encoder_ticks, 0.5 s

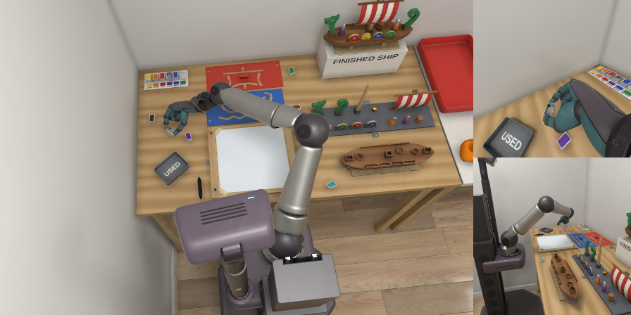R joints 22 49 62 86 13 42 -19, 502 335 77, -51 49 -71, 69 72 0, 14, tips 15 27 124, 15 67 125, 7 45 63, -10 43 56, -22 41 51. Torso joints 474. Base. Camera -203 138 1283, 42 -2 -91, -11 -99 -3
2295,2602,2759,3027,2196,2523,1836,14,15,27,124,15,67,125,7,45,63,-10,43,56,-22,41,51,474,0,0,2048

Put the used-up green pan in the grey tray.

2280,2511,2826,3155,2142,2541,1753,0,16,38,121,17,57,122,7,45,63,-10,43,56,-21,41,52,474,0,0,2048
